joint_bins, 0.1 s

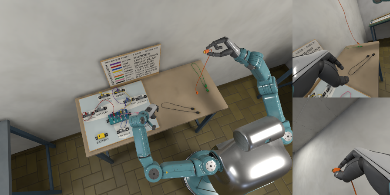R joints 127 4 -48 63 65 -40 66, 537 115 670, 21 95 -23, 72 1 69, 4, tips 16 33 124, 16 59 126, 7 45 64. L joints 117 81 -83 89 127 -78 -25, 475 390 243, -4 -31 -95, -75 64 -18, 14, tips 15 -26 124, 15 -68 126, 7 -43 74. Torso joints 233. Base. Camera 98 573 1356, 41 -13 -90, -34 -94 -2

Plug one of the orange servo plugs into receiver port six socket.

127 126 129 123 121 140 125 0 128 130 127 128 127 128 128 128 128 128 128 128 128 128 128 128 38 128 128 128 128 128 128 128 128 128 128 128 128 128
